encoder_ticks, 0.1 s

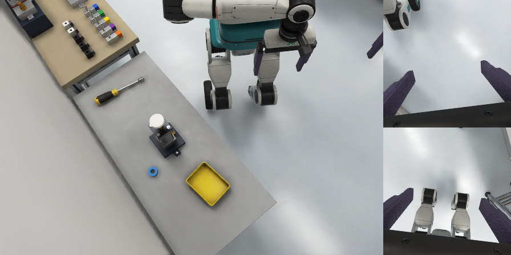R joints 127 9 -95 89 -54 92 -101, 372 20 217, 0 0 -100, 0 -100 0, 128. L joints 19 107 1 115 113 -100 25, 315 432 163, 0 0 -100, 0 100 0, 128. Torso joints 244. Base. Camera 856 -227 961, -38 -6 -92, 6 99 -9
3494,2153,964,3062,1439,3093,897,128,2259,3265,2054,3358,3338,909,2328,128,244,0,0,2048

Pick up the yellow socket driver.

3493,2154,964,3062,1439,3092,896,128,2241,3270,2067,3356,3340,913,2329,128,244,1,0,2052
